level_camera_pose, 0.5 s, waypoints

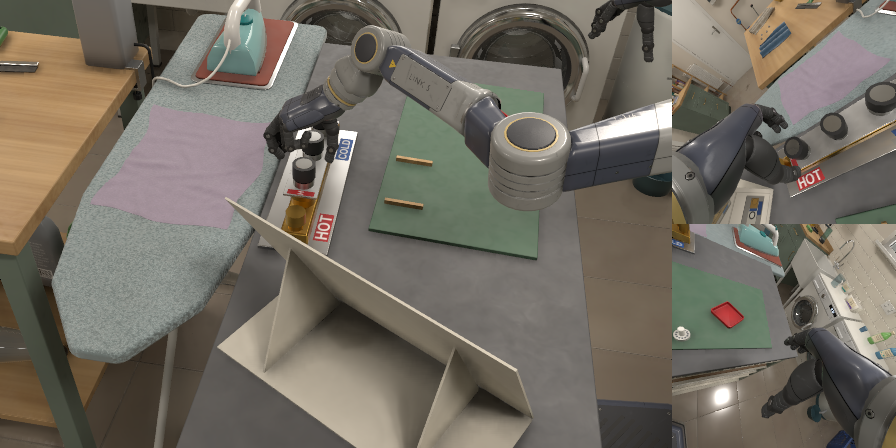R 562 692 1293, 0 100 0, -67 0 75, 96, tips 15 -12 123, 21 106 124, 4 106 125, -13 107 122, -28 104 102. L -27 753 1007, 0 100 0, 99 0 -16, 65, tips 15 -7 124, 24 -87 125, 7 -87 125, -10 -40 66, -21 -39 59. Base. Camera 893, 2 67 74, 100 -3 0
R640673573500600500433500575096t500500500i500500500m500500500r500500500l500500500 L493688502500600500599500484065t500500500i500500500m500500500r500500500l500500500 B500500500

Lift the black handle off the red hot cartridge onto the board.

R640673573500600500433500574096 L493696502500600500599500484048t500492500i500510500m500510500
